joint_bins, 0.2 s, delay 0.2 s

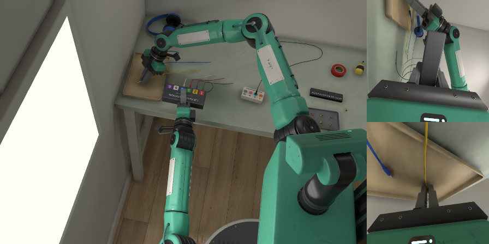R joints -64 114 35 73 140 -45 119, 651 -579 23, 38 33 -87, -66 75 0, 5. L joints 52 -18 -78 73 -157 10 -65, 464 -464 117, 18 -98 0, 1 0 100, 30. Torso joints 539. Camera 346 428 1314, 7 -54 -84, -98 -19 4

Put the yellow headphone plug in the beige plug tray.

128 128 128 128 128 128 128 47 128 128 128 128 128 128 128 1 128
